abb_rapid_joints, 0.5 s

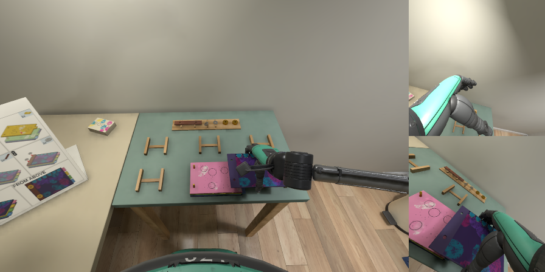R joints 59 66 -93 133 18 -64 84, 372 -157 66, 2 4 -100, 100 5 2, 96, tips 15 -20 119, 21 113 118, 4 109 125, -12 110 120, -27 103 103. L joints 73 38 -29 122 62 -91 107, 465 58 530, 24 -82 -51, -92 -36 14, 96, tips 15 12 123, 21 -106 124, 4 -106 125, -13 -107 122, -28 -104 102. Torso joints 333. Base. Head 0 48. Camera 98 0 565, 64 0 -77, 0 -100 0
T_ROB_R: MoveAbsJ [59.0,66.0,-92.8,133.2,17.5,-64.1,83.6], vmax, fine, tool0;
T_ROB_R: g_MoveTo 96.0;
T_ROB_R: Set_thumb [14.8,-20.0,118.6];
T_ROB_R: Set_index [21.2,113.1,118.4];
T_ROB_R: Set_middle [3.9,108.5,124.7];
T_ROB_R: Set_ring [-12.2,109.9,120.0];
T_ROB_R: Set_little [-27.1,103.0,102.9];
T_ROB_L: MoveAbsJ [72.9,38.1,-28.8,121.5,61.7,-90.6,107.0], vmax, fine, tool0;
T_ROB_L: g_MoveTo 96.0;
T_ROB_L: Set_thumb [15.0,12.0,123.1];
T_ROB_L: Set_index [21.1,-105.6,124.2];
T_ROB_L: Set_middle [4.0,-106.2,125.3];
T_ROB_L: Set_ring [-12.6,-106.9,121.5];
T_ROB_L: Set_little [-28.1,-104.4,102.2];
Set_torso [333.0];
Set_base [0.0,0.0,0.0];
Set_head [-0.1,47.8];

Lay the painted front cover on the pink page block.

T_ROB_R: MoveAbsJ [57.9,44.4,-93.8,126.4,14.7,-78.4,90.5], vmax, fine, tool0;
T_ROB_R: g_MoveTo 95.8;
T_ROB_R: Set_thumb [11.6,-15.2,119.9];
T_ROB_R: Set_index [21.2,112.7,118.6];
T_ROB_R: Set_middle [4.2,100.4,126.0];
T_ROB_R: Set_ring [-12.2,104.8,121.3];
T_ROB_R: Set_little [-27.7,105.2,101.7];
T_ROB_L: MoveAbsJ [73.0,38.0,-28.9,121.5,61.6,-90.7,107.1], vmax, fine, tool0;
Set_base [0.0,-0.1,0.0];
Set_head [-0.3,47.7];
